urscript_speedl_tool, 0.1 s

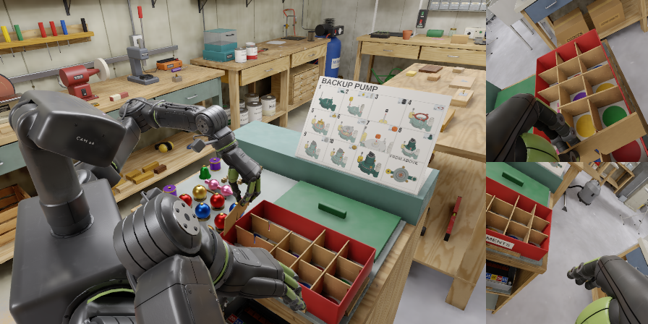R -3 407 304, 0 100 0, 87 0 49, 96, tips 15 -12 123, 21 106 124, 4 106 125, -13 107 122, -28 104 102. L -17 507 709, -9 99 -4, -91 -7 41, 0, tips 15 -40 124, 24 -53 125, 6 -54 125, -10 -43 56, -22 -42 51. Base. Camera 1531, -1 48 87, 100 3 0

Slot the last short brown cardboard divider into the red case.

speedl(in_tool([0.000, 0.000, 0.000, 0.00, 0.00, 0.00]), a=5) # right
rq_move(0) # right
set_thumb([0.000, 0.000, 0.000]) # right
set_index([0.000, 0.000, 0.000]) # right
set_middle([0.000, 0.000, 0.000]) # right
set_ring([0.000, 0.000, 0.000]) # right
set_little([0.000, 0.000, 0.000]) # right
speedl(in_tool([-0.011, -0.117, 0.010, 0.20, -0.17, 0.61]), a=5) # left
rq_move(255) # left
set_thumb([0.000, 0.000, 0.000]) # left
set_index([0.000, 0.000, 0.000]) # left
set_middle([0.000, 0.000, 0.000]) # left
set_ring([0.000, 0.000, 0.000]) # left
set_little([0.000, 0.000, 0.000]) # left
set_base([0.000, 0.000, 0.00])
